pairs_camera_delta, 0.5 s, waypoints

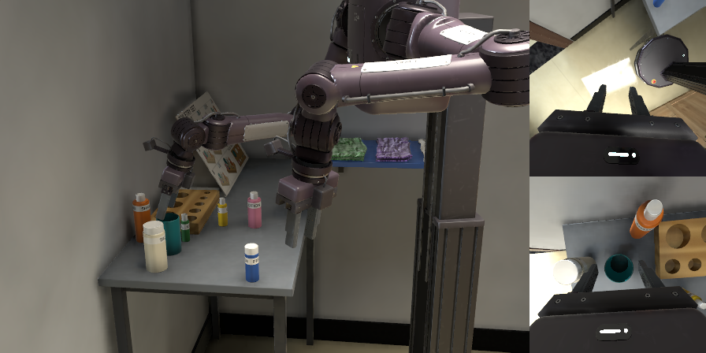R -252 81 1544, -32 88 35, 15 -32 93, 73. L 66 107 1098, -10 90 43, 71 -24 66, 41. Base. Camera 688, -2 -95 -32

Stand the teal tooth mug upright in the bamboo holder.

R: position x=+3 y=+55 z=+20 | L: position x=+0 y=+0 z=+0 | base forward=+0 left=+0 turn_left=+0.0
